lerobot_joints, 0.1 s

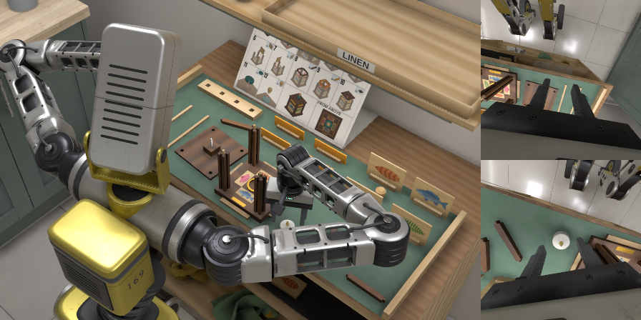R joints 94 53 -101 125 -92 83 -132, 351 -181 59, 0 0 -100, -42 91 0, 60. L joints 117 66 -88 135 117 -100 67, 278 222 211, 0 0 -100, 10 100 0, 42. Torso joints 360. Base. Camera -459 -611 1235, 56 40 -73, 58 -82 0
{"right_j1.pos": 94.3, "right_j2.pos": 52.8, "right_j3.pos": -100.5, "right_j4.pos": 125.4, "right_j5.pos": -92.0, "right_j6.pos": 82.7, "right_j7.pos": -132.1, "right_grip.pos": 55, "left_j1.pos": 117.2, "left_j2.pos": 65.5, "left_j3.pos": -88.2, "left_j4.pos": 135.1, "left_j5.pos": 117.3, "left_j6.pos": -100.4, "left_j7.pos": 66.7, "left_grip.pos": 38, "t1.pos": 360.2, "forward.pos": 0.0, "left.pos": 0.0, "turn_left.pos": 0.0}

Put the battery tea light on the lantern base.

{"right_j1.pos": 92.0, "right_j2.pos": 52.1, "right_j3.pos": -101.7, "right_j4.pos": 124.4, "right_j5.pos": -94.8, "right_j6.pos": 80.9, "right_j7.pos": -131.9, "right_grip.pos": 55, "left_j1.pos": 117.2, "left_j2.pos": 65.5, "left_j3.pos": -88.3, "left_j4.pos": 135.1, "left_j5.pos": 117.2, "left_j6.pos": -100.4, "left_j7.pos": 66.8, "left_grip.pos": 38, "t1.pos": 360.2, "forward.pos": 0.0, "left.pos": 0.1, "turn_left.pos": 0.0}
